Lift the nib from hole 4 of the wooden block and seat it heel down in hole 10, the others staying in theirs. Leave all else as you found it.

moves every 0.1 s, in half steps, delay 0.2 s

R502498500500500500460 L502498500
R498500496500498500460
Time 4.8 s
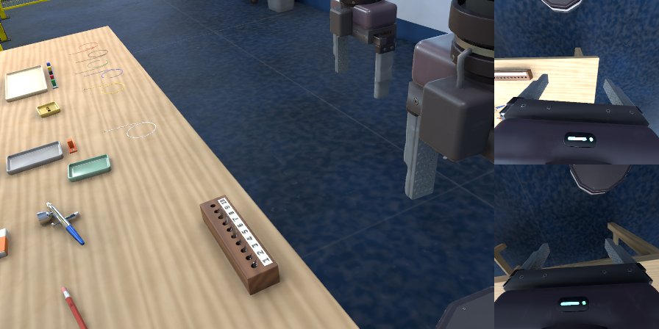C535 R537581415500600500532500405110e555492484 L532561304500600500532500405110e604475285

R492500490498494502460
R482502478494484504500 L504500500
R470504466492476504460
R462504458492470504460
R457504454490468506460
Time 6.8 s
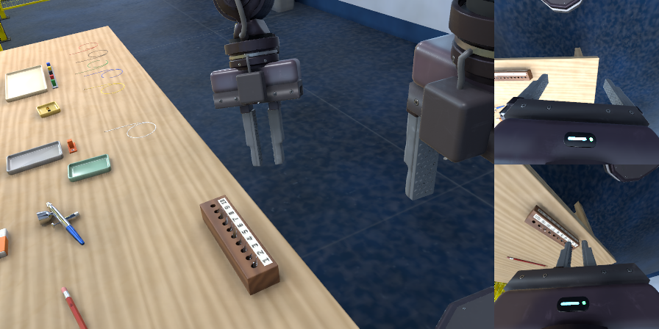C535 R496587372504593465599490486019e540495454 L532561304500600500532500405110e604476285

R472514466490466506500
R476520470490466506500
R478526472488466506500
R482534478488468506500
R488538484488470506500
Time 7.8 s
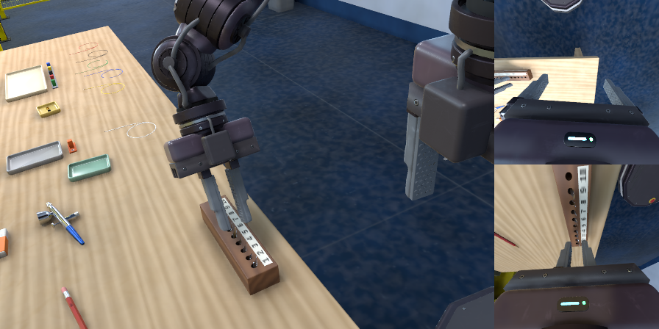C535 R485601359520587454591501542019e537509430 L532561304500600500532500405110e604475285

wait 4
R504498502
R506496504
hold
hold
hold
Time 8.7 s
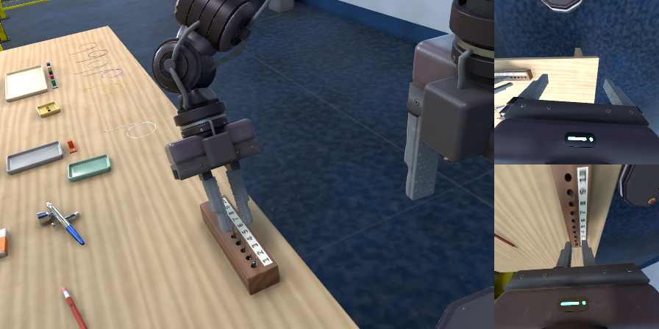C535 R485601359520587455591501542019e537509431 L532561304500600500532500405110e604475285

R502502502500504500500
R504504502500508502500
R504508504500512502500
R502512504500516500500
R502516504498514500500
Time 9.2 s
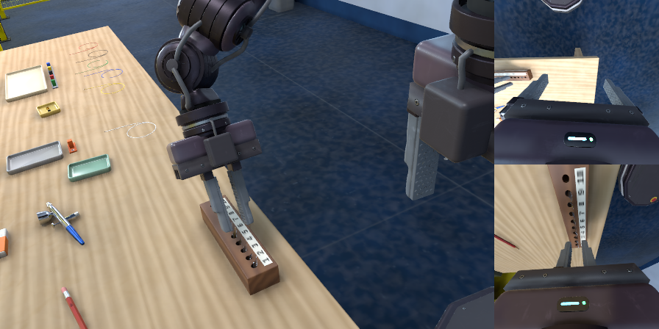C535 R485602359518587454592502540019e537509432 L532561304500600500532500405110e604476285

R504516502
R504514502500502500500
R502510500
hold
R504500502
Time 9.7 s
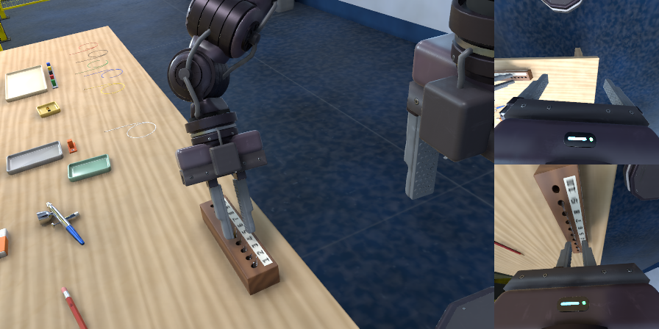C535 R485606359514587452595502531019e536512435 L532561304500600500532500405110e604475285

R504498502500500500496
hold
hold
hold
hold
R504498502500500500496
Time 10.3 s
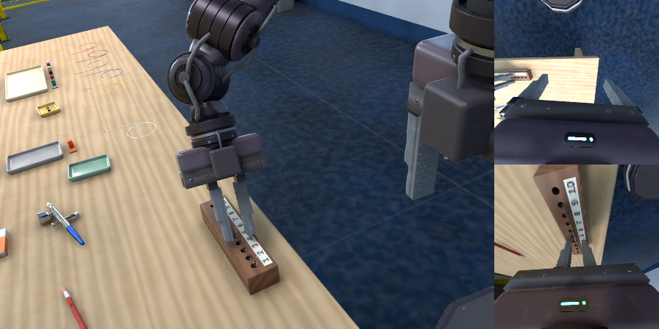C535 R485607359514587452595502531018e536512435 L532561304500600500532500405110e604475285

hold
R502498502500500500497
hold
R504500502500500500497
hold
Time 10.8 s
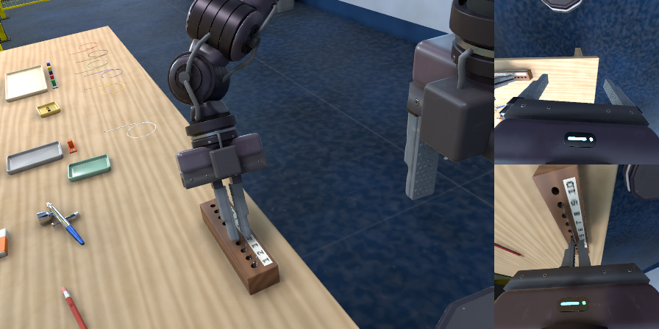C535 R485607359514587452595502531006e536512434 L532561304500600500532500405110e604475285

hold
R502498500
R502492500
R504482502
R504474502
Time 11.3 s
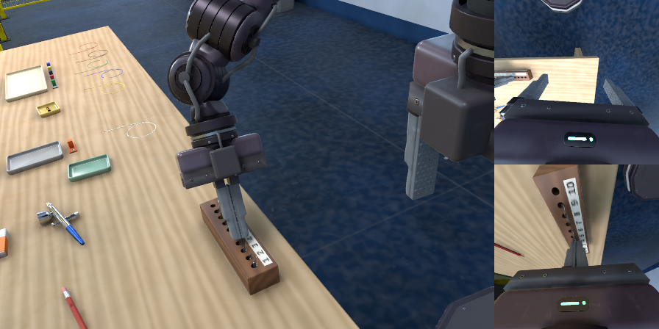C535 R485607359514587452595502531000e536513434 L532561304500600500532500405110e604476285

R502468502
R502462502
R502460502
R504468502
R504478500
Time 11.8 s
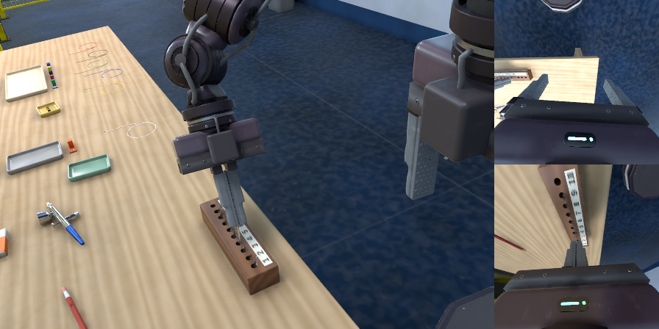C535 R485600359514587452595502531000e536508436 L532561304500600500532500405110e604475285

R502488502
hold
R504498502
hold
hold
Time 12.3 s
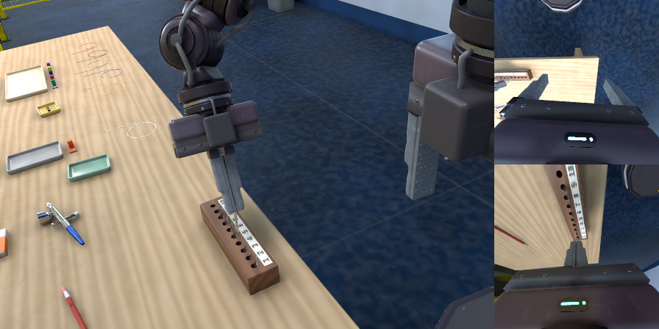C535 R485595359514587452595502531000e537505437 L532561304500600500532500405110e604476285

R500498508
R496498516500498500500
R488496528500496500500
R482496542500494498500
R477498556500492498500
R473498564500490498500
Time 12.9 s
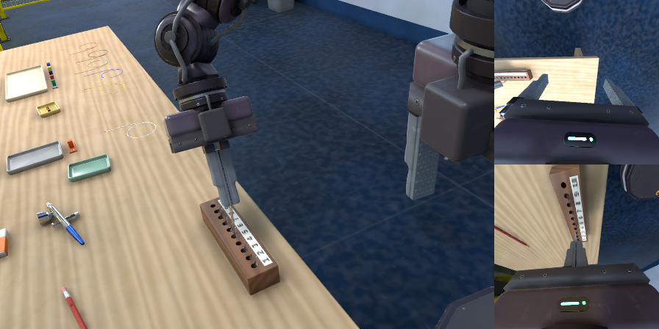C535 R483595364515587453594501533000e537505438 L532561304500600500532500405110e604475285

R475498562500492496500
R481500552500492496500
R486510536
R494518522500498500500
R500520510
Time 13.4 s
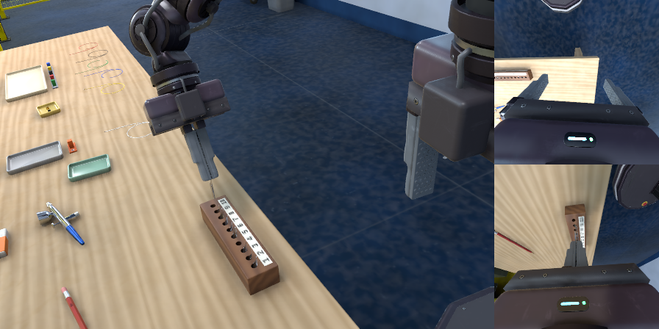C535 R475595379522586454592499540000e536507438 L532561304500600500532500405110e604475285

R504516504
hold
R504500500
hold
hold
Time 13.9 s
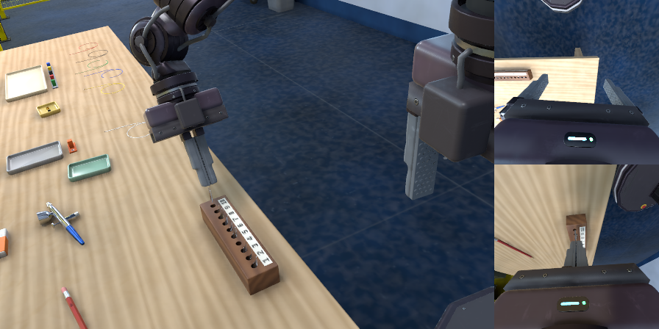C535 R475599381522586454591499541000e536511437 L532561304500600500532500405110e604475285

hold
hold
R504498502
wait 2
R504498502498502500500
R504498502494506498500
R506500502488512496500
R506500502486516496500
R504498502488514498500
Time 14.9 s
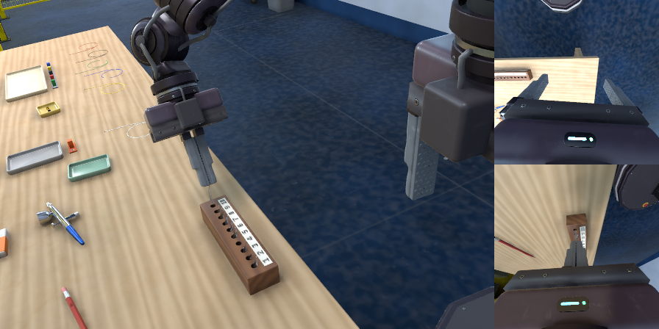C535 R475599381521585452592499539000e536511438 L532561304500600500532500405110e604475285

R504496500492508498500
R504498500496504498500
R502498500498502500500
hold
R504498500
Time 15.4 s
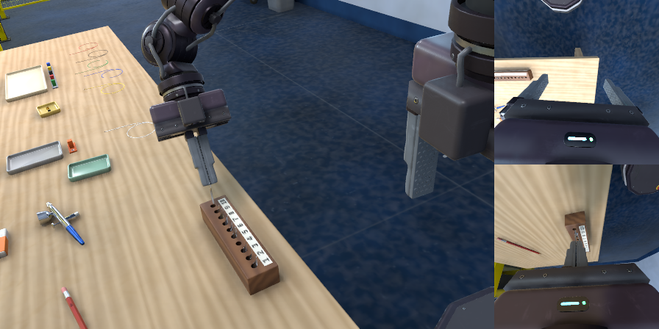C535 R475599381518580442596499529000e536513446 L532561304500600500532500405110e604475285

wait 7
R504500500
R504502500
R504504500
R504504500
R504504500
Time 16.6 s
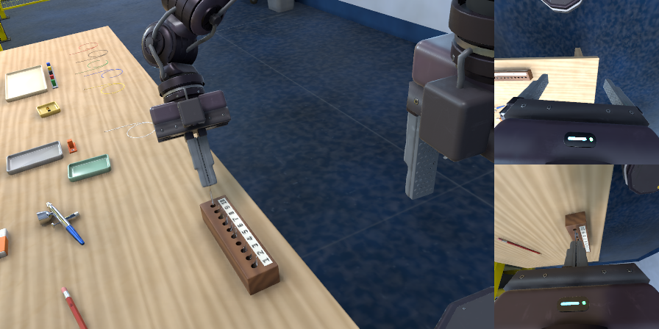C535 R475600381518579442596500529000e536514446 L532561304500600500532500405110e604475285

R504504500
hold
hold
hold
R504506502
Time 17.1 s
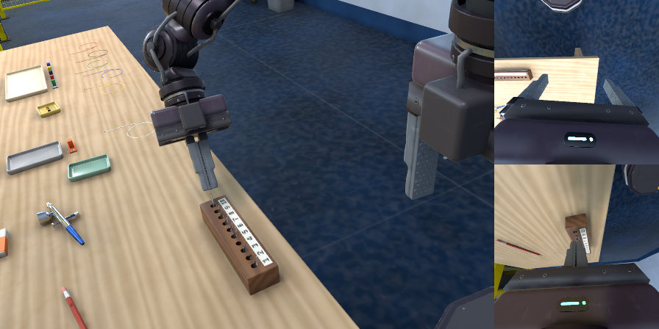C535 R475601381518579442596500529000e536515445 L532561304500600500532500405110e604475285

R504512502
R504518500
R504518500
R504516500
R504508502
R504502502
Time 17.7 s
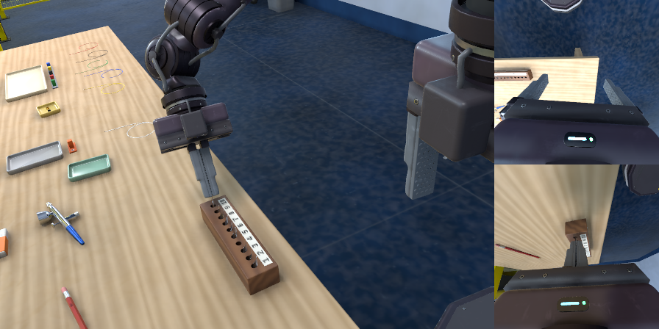C535 R475605381518579442596499529000e536517444 L532561304500600500532500405110e604476285

R504498500
hold
hold
hold
hold
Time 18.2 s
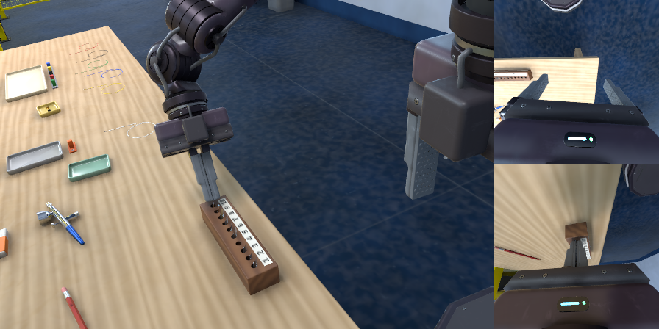C535 R475607381518579442596500529000e536519444 L532561304500600500532500405110e604475285

hold
hold
R504498500500500500519
hold
hold
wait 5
